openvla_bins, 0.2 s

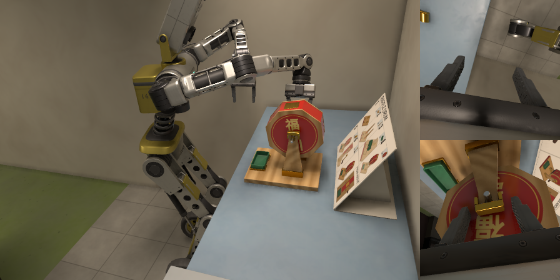R 345 -95 1302, -8 100 3, 94 9 -34, 66. L 158 -187 1545, 9 86 49, -96 -5 26, 78. Base. Camera 808, -11 -87 -49

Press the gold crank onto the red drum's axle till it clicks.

129 104 132 136 129 126 117 128 128 128 128 128 128 182 128 128 128
